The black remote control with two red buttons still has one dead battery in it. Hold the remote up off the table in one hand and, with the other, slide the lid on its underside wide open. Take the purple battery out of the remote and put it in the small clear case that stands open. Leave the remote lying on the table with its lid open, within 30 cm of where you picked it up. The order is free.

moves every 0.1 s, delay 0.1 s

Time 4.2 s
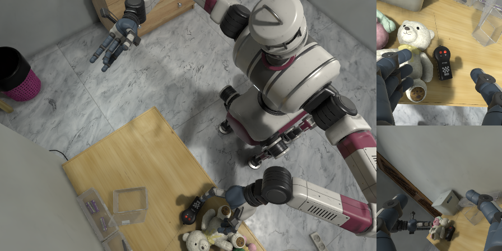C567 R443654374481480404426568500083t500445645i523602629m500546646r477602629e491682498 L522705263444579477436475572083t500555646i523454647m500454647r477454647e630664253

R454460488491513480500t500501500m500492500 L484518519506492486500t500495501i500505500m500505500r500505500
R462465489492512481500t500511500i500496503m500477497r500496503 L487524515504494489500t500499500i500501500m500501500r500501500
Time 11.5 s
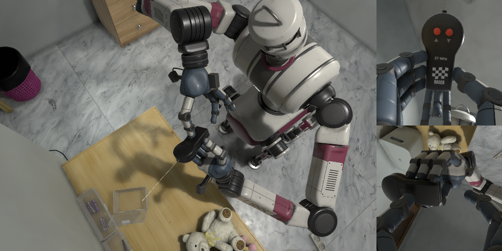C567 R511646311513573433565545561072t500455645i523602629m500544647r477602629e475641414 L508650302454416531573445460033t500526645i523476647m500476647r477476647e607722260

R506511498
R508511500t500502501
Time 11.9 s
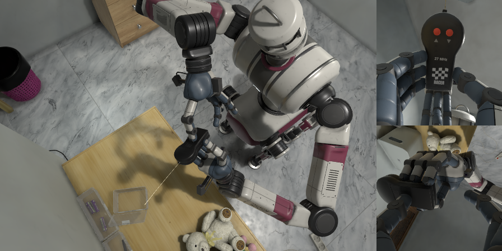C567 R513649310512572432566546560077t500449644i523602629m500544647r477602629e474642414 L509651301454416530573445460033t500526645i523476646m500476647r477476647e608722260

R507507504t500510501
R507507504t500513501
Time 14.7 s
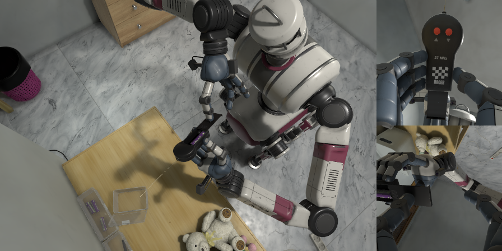C567 R523651324512572432565546560072t500454645i523602629m500544647r477602629e473641423 L509650302455416531573445460033t500526645i523476647m500476647r477476646e607722260

R497495503505497498500t500512500m500488500
R495488506508495496500m500488500
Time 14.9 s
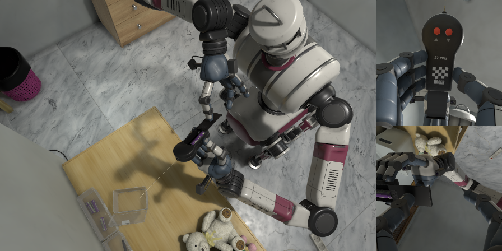C567 R523651325513573433565545561069t500455645i523602629m500542647r477602629e473641423 L509650302455416531573445460033t500526645i523476647m500476647r477476646e607722260

R492484506510493494500t500512500m500488500
R490483504511492493500t500504500m500499500
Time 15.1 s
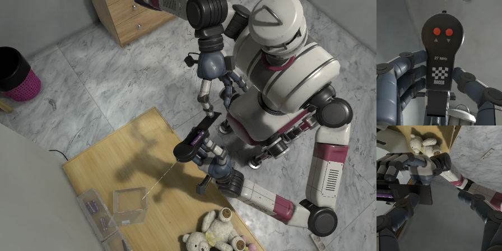C567 R521648326518577438564538567053t500463645i523602629m500534647r477602629e473641422 L509650302455416531573445460033t500526645i523476647m500476647r477476647e607722260

R488485496510493494500t500509498i500498502m500487497r500498502
R486488488508495496500t500504500i500501500m500496500r500501500
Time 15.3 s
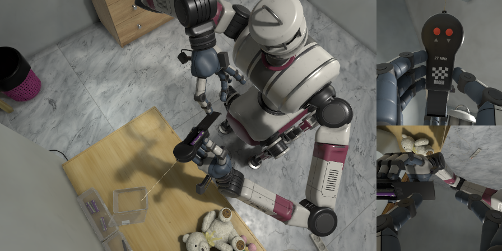C567 R519644327526580446561529573047t500466645i523602629m500531647r477602629e474640419 L508650302454416531573445460033t500526645i523476647m500476647r477476647e607722260

R483490478505497498500t500503500m500497500
R481492472t500513497i500498502m500483495r500498502
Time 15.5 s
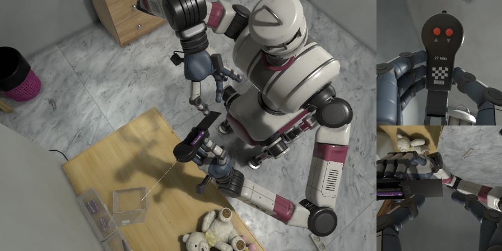C567 R516642324530582452559524577038t500470645i523603629m500526646r477603629e475640414 L508650302454416531573445460033t500526645i523476647m500476647r477476647e607722260

R483493472500500500500t500502500i500499500m500500501r500499500
R485494475500500500500i500501499r500501499
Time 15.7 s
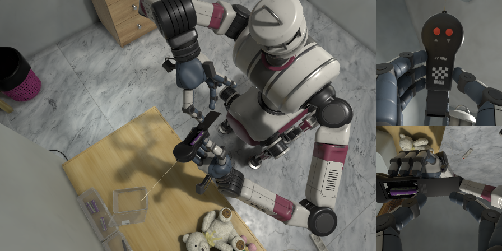C567 R512640317531583453559522578026t500475644i523601631m500518644r477601631e478639409 L508650302454416530573445460033t500526645i523476647m500476647r477476647e607722260

R487495479
R488496481i500504496r500504496
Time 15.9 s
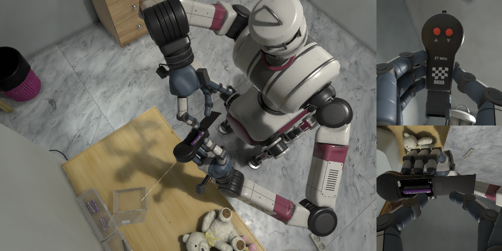C567 R509639312531583453559522578032t500474644i523600632m500524646r477600632e480638404 L508650302454416531573445460033t500526645i523476647m500476647r477476647e607722260

R490497485i500503497r500503497
R493497488
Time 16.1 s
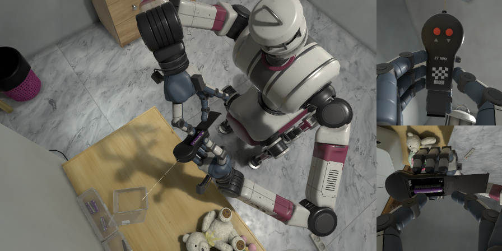C567 R506638309531583453559522578035t500473645i523601631m500525647r477601631e482638400 L508650302454416530573445460033t500526645i523476647m500476647r477476647e607722260

R497498493500500500500i500503497r500503497
R499499498
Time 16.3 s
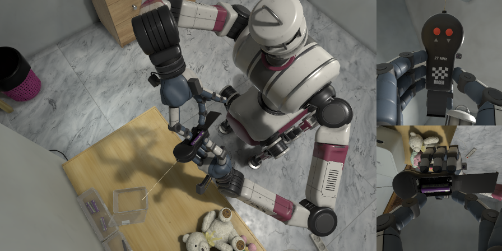C567 R505638306531583453559522578036t500473645i523600631m500526647r477600631e484637398 L508650302454416531573445460033t500526645i523476647m500476647r477476647e607722260

hold
hold
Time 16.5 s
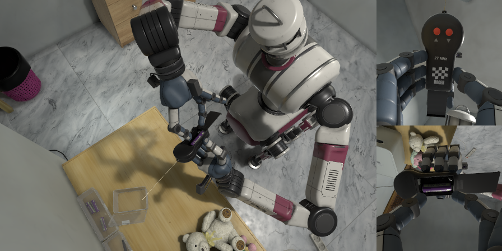C567 R505638306531583453559522578036t500473645i523600631m500526647r477600631e484637397 L508650302454416531573445460033t500526645i523476647m500476647r477476647e607722260

R501504499
R502507498
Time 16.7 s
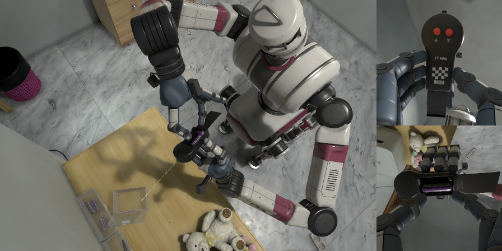C567 R505638306531583453559522578036t500473645i523600631m500526647r477600631e484637397 L508650302454416531573445460033t500526645i523476647m500476647r477476647e607722260

R502508497
R502507496
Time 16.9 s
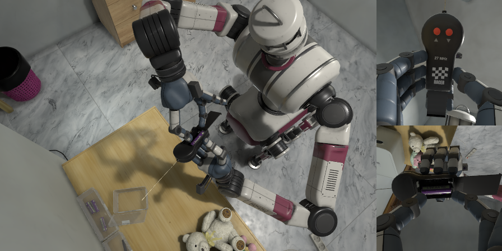C567 R506639306531583453559522578036t500473645i523600631m500526647r477600631e484638397 L508650302454416531573445460033t500526645i523476647m500476647r477476647e607722260

R502505497
R502504498m500501500
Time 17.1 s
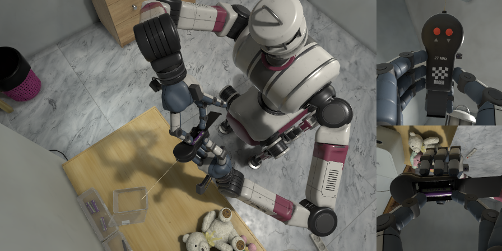C567 R506641305531583453559522578035t500473645i523600631m500525647r477600631e483638397 L508650302454416531573445460033t500526644i523476647m500476647r477476647e607722260

hold
hold
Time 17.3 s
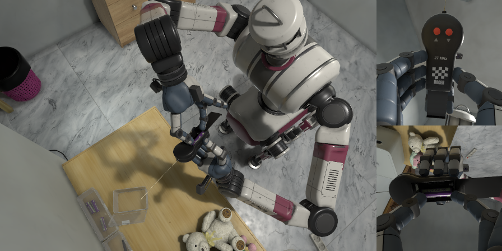C567 R506641305531583453559522578034t500473645i523600631m500524646r477600631e483639397 L509650302454416531573445460033t500526644i523476647m500476647r477476647e608722260

Rm500503500
Rm500504501
Rt500504500i500502498m500498501r500502498
Rm500497501
Rt500505500m500497501
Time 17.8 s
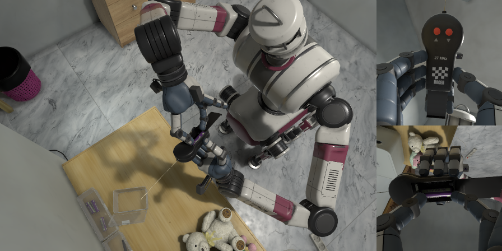C567 R506641305531583453559522578034t500473645i523600631m500524646r477600631e483639397 L509650302455416531573445460033t500526644i523476647m500476647r477476647e608722260

Rt500499500m500496500
Rt500506499m500492498
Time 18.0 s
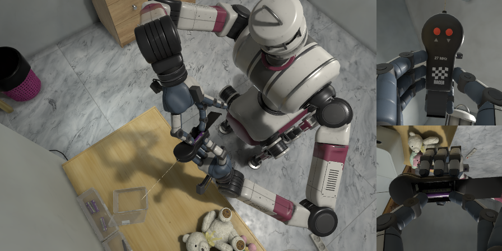C567 R506641305531583453559522578030t500474645i523599632m500521647r477599632e483639397 L509650302455416531573445460033t500526644i523476647m500476647r477476647e607722260

R500501499t500518494i500500499m500475490r500500499
R500501499t500529487i500497502m500461478r500497502
Rt500532485i500495504m500457474r500495504
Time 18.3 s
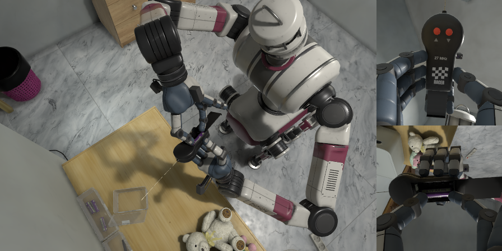C567 R506641305531583453559522578030t500474645i523597634m500521646r477598634e483639397 L509650302455416531573445460033t500526644i523476647m500476647r477476647e607722260

Ri500496503r500496503
R499498501i500497502r500497502
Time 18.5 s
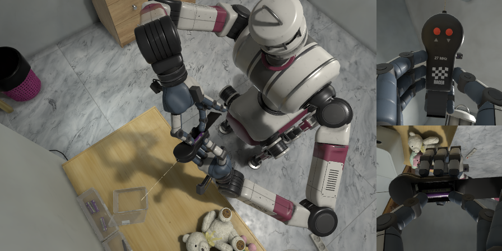C567 R506641305531583453559522578029t500474645i523593638m500521646r477593638e483639397 L509650302455416531573445460033t500526644i523476647m500476647r477476647e607722260

R498496502i500498501r500498501
R498494504i500499500r500499500
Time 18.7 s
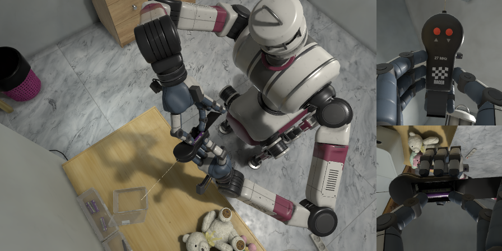C567 R506641305531583453559522578029t500474645i523589640m500521647r477589640e483639397 L508650302455416531573445460033t500526645i523476647m500476647r477476647e607722260

R497492505
R497491505
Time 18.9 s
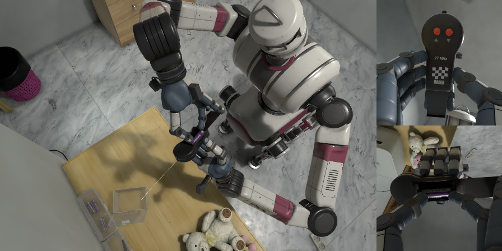C567 R506640306531583453559522578029t500474645i523585642m500521647r477585642e483638397 L508649302455416531573445460033t500526645i523476647m500476647r477476647e607722260

R497491505
R496490506
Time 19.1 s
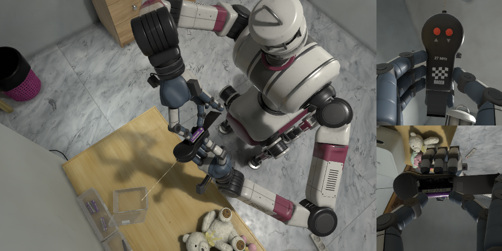C567 R505638307531583453559522578029t500474645i523584643m500521647r477584643e484637398 L508650302454416531573445460033t500526645i523476647m500476647r477476647e607722260

R495488507
R496487507
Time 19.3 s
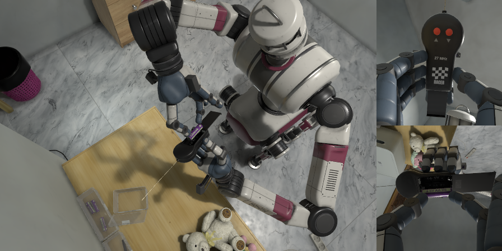C567 R504636308531583453559522578029t500474645i523584643m500521647r477584643e484636398 L508650302454416531573445460033t500526645i523476647m500476647r477476647e607722260

R496488506
R497493504
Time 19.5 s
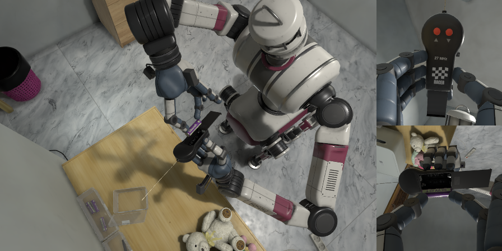C567 R503633310531583453559522578029t500474645i523584643m500521647r477584643e485635399 L508650302454416531573445460033t500526645i523476647m500476647r477476647e607722260

R499498501
hold
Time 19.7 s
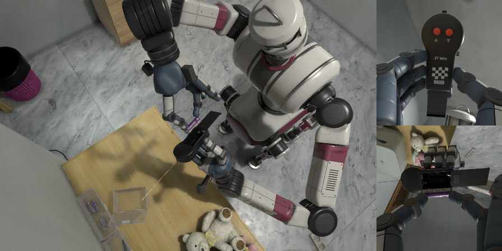C567 R502632310531583453559522578029t500474645i523584643m500521647r477584643e485634399 L508650302454416531573445460033t500526645i523476647m500476647r477476647e607722260

hold
L487497505497500494500
L473496511494499488500
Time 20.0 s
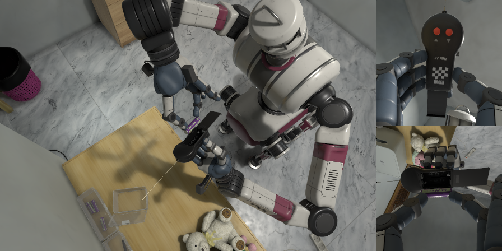C567 R503632310531583453559522578029t500474645i523584643m500521647r477584643e485634399 L508650302454416531573445460033t500526645i523476647m500476647r477476647e607722260

L460500518491499482500
L452508522489499476500
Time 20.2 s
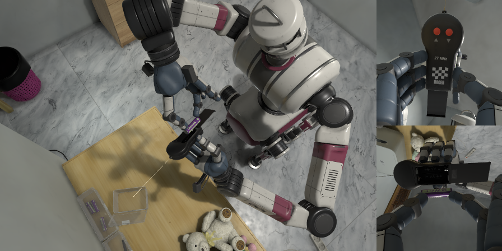C567 R503632310531583453559522578029t500474645i523584643m500521647r477584643e485634399 L503649304448422534569438462033t500526645i523476647m500476647r477476647e605720260

L450517523486498472500
L452524523483498471500
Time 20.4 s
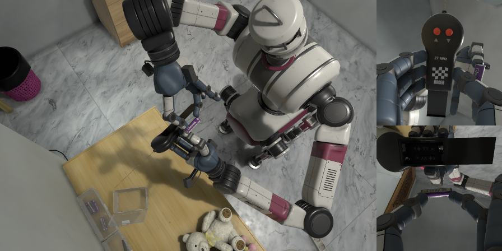C567 R503632310531583453559522578029t500474645i523584643m500521647r477584643e486634399 L492650309436434539558425468033t500526645i523476647m500476647r477476647e600716259

L458529521481499471500
R498499501 L465533517480499470500
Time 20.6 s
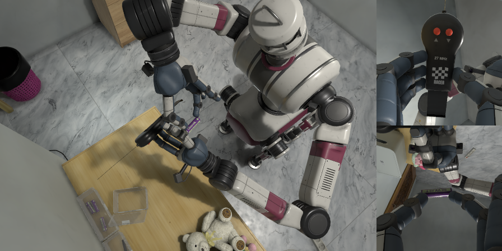C567 R503632310531583453559522578029t500474645i523584643m500521647r477584643e485634399 L482656314424453545541411478033t500526645i523476647m500476647r477476647e595710258

R489494504498497504500 L474535510479498471500e492427491
R478492505497494509500 L481536503479498471500e494429497
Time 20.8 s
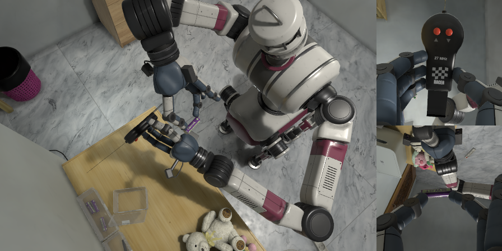C567 R502632310531583453559522578029t500474645i523584643m500521647r477584643e485634399 L474663318416477549522403492033t500526645i523476647m500476647r477476647e592698256

R467507496496490516500 L489536497479498472500e494443503
R461527486496485523500 L496535493478499473500
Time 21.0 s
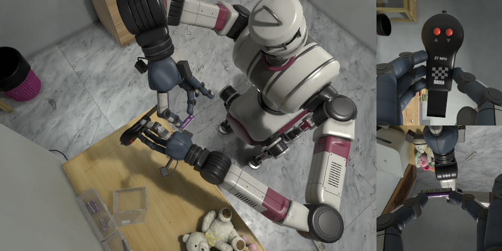C567 R498630311528583453554527580029t500474645i523584643m500521647r477584643e486633399 L469672319413502550501400507033t500526645i523476647m500476647r477476647e590683255

R459541478498482527500 L503534486478499473500
R460547475499481529500 L509531481478499473500
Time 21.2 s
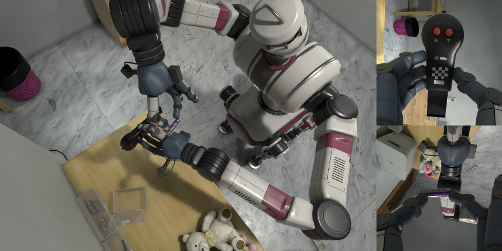C567 R489635309519586453540537584029t500474645i523584643m500521647r477584643e486635398 L469680317416526547482404522033t500526645i523476647m500476647r477476647e589674256

R464548474501479529500 L516526474478498473500
R467549475503478529500 L521523470478498473500
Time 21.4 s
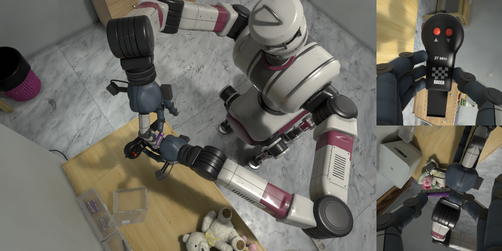C567 R480645303508588454519544588029t500474645i523584643m500521647r477584643e484638395 L470687313423549540464414536033t500526645i523476647m500476647r477476647e588668258

R469551474505478528500 L527520464479498473500
R470552474507478527500 L532518460479497472500
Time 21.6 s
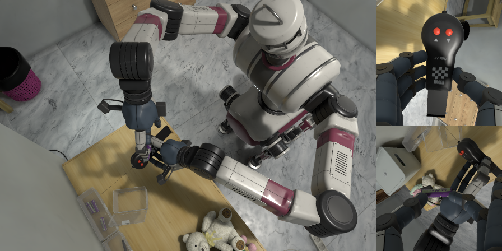C567 R473655298497590457495543590029t500474645i523584643m500521647r477584643e484642392 L475693307434569530448429548033t500526645i523476647m500476647r477476647e587662259

R471552474508477526500 L536517457479497473500
R472553475509477526500 L538518457480497474500
